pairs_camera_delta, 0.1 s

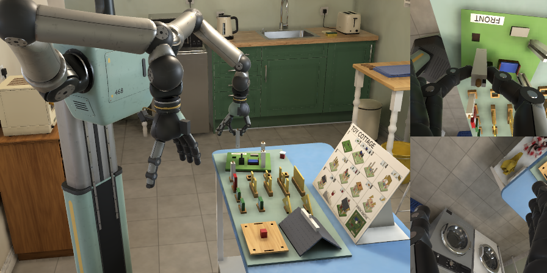R -80 76 1061, 3 92 39, 57 -33 75, 126, tips 0 -75 145, 23 74 147, 0 74 147, -23 74 147. L 146 -19 2008, -3 92 39, 100 7 -7, 12, tips 0 17 144, 23 -89 140, 0 -13 146, -23 -80 144. Base. Camera 1722, -3 -92 -39

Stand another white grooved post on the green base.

R: position x=+0 y=+0 z=+0 rotation rx=+0.0 ry=+0.0 rz=+0.0 | L: position x=-13 y=+26 z=+24 rotation rx=+0.0 ry=+1.0 rz=+0.5 grip=-12 thumb thumb_x=+0 thumb_y=-11 thumb_z=-5 index index_x=+0 index_y=+0 index_z=+0 middle middle_x=+0 middle_y=+17 middle_z=-7 ring ring_x=+0 ring_y=+2 ring_z=+1 | base forward=+0 left=+0 turn_left=+0.0
